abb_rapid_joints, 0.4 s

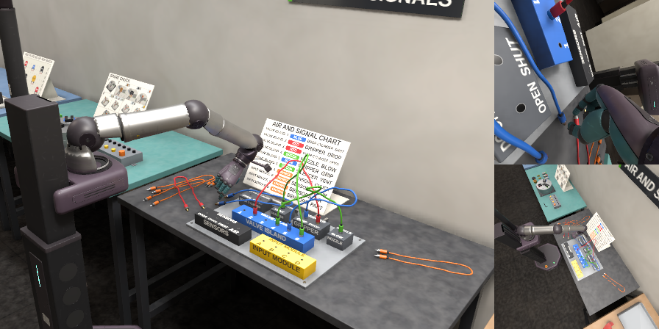R joints 26 85 31 43 150 -103 -33, 539 -125 854, -17 43 -89, -93 -36 0, 6, tips 15 32 123, 16 62 125, 6 44 73, -10 40 65, -21 39 59. Torso joints 780. Base. Camera -658 -1324 1726, 68 61 -40, 67 -74 2
MoveAbsJ [26.0,84.6,30.7,43.5,149.8,-103.1,-33.1], vmax, fine, tool0;
g_MoveTo 5.7;
Set_thumb [15.3,32.2,123.3];
Set_index [15.6,62.0,124.8];
Set_middle [6.2,43.7,73.2];
Set_ring [-10.2,40.1,65.2];
Set_little [-21.3,39.0,59.0];
Set_torso [780.3];
Set_base [0.0,0.0,0.0];

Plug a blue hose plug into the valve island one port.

MoveAbsJ [26.0,91.3,34.2,35.6,147.1,-106.7,-36.6], vmax, fine, tool0;
g_MoveTo 11.2;
Set_thumb [15.2,28.4,124.3];
Set_index [15.5,65.6,125.6];
Set_middle [6.2,43.7,74.2];
Set_ring [-10.2,40.1,66.2];
Set_little [-21.3,39.0,60.0];
Set_torso [778.8];
Set_base [0.0,0.1,0.0];
